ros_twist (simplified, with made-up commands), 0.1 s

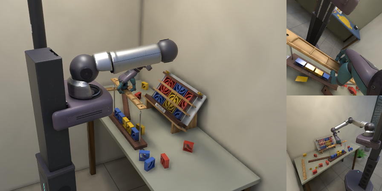R 388 210 242, 0 -1 -100, -99 11 0, 20, tips 17 22 106, 17 70 107, 6 45 62, -10 42 56, -22 41 51. Base. Camera -363 -1013 960, 51 73 -45, 83 -56 4

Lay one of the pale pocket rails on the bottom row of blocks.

twist: {linear: {x: 0.000, y: 0.000, z: 0.000}, angular: {x: 0.00, y: 0.00, z: 0.00}}
gripper: {position: 0.005}
thumb: {thumb_x: 0.000, thumb_y: 0.000, thumb_z: 0.000}
index: {index_x: 0.000, index_y: 0.000, index_z: 0.000}
middle: {middle_x: 0.000, middle_y: 0.000, middle_z: 0.000}
ring: {ring_x: 0.000, ring_y: 0.000, ring_z: 0.000}
little: {little_x: 0.000, little_y: 0.000, little_z: 0.000}
cmd_vel: {linear: {x: 0.000, y: 0.000}, angular: {z: 0.00}}
